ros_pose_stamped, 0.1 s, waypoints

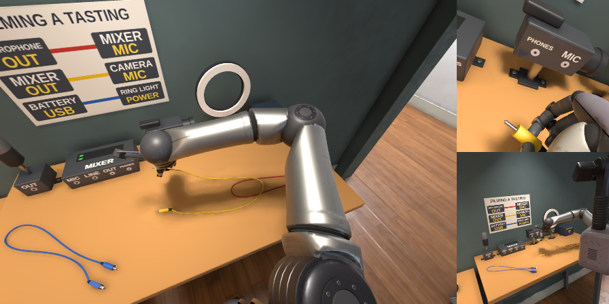R 519 -119 95, 10 30 -95, 70 -69 -14, 0, tips 14 29 89, 16 47 91, 6 37 53, -9 36 48. Base. Head -38 46. Camera 114 -52 550, 55 -43 -72, -62 -78 0
pose: {position: {x: 0.5187, y: -0.1193, z: 0.0951}, orientation: {x: -0.915, y: -0.372, z: -0.103, w: 0.120}}
gripper: {position: 0.0002}
thumb: {thumb_x: 0.0142, thumb_y: 0.0293, thumb_z: 0.0892}
index: {index_x: 0.0160, index_y: 0.0468, index_z: 0.0909}
middle: {middle_x: 0.0057, middle_y: 0.0372, middle_z: 0.0534}
ring: {ring_x: -0.0088, ring_y: 0.0355, ring_z: 0.0477}
base: {forward: 0.0000, left: 0.0000, turn_left: 0.000}
head: {pan: -0.668, tilt: 0.800}

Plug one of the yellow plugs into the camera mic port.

pose: {position: {x: 0.5191, y: -0.1462, z: 0.1269}, orientation: {x: -0.950, y: -0.187, z: -0.141, w: 0.205}}
gripper: {position: 0.0000}
thumb: {thumb_x: 0.0174, thumb_y: 0.0456, thumb_z: 0.0792}
index: {index_x: 0.0187, index_y: 0.0307, index_z: 0.0799}
middle: {middle_x: 0.0057, middle_y: 0.0373, middle_z: 0.0534}
ring: {ring_x: -0.0087, ring_y: 0.0354, ring_z: 0.0481}
base: {forward: 0.0001, left: 0.0001, turn_left: 0.000}
head: {pan: -0.651, tilt: 0.798}
